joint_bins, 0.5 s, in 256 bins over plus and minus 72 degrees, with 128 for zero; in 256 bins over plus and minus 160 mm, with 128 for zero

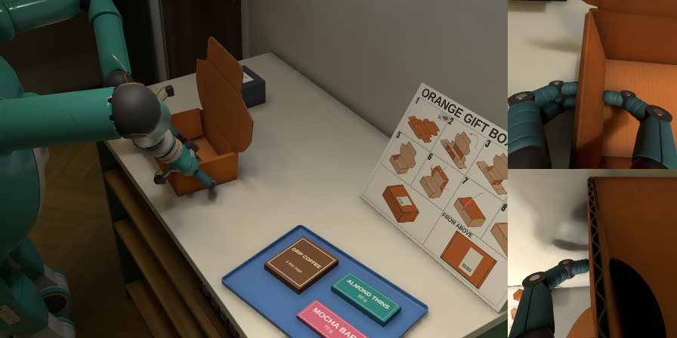R joints 105 49 -117 116 35 -50 19, 510 -104 20, 59 14 -79, -19 98 2, 4, tips 0 -11 128, 12 11 128, -12 10 131. L joints 93 47 -100 119 -140 76 25, 485 115 22, 60 9 -79, 15 -99 1, 26, tips 0 22 129, 12 -20 129, -12 -21 129. Torso joints 478. Base. Camera 239 -1287 947, 25 76 -60, 95 -32 -1

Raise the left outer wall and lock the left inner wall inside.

128 128 128 128 128 128 128 0 128 128 128 128 128 128 128 128 128 128 129 128 129 127 128 128 11 128 123 127 128 133 127 128 132 127 128 128 128 128
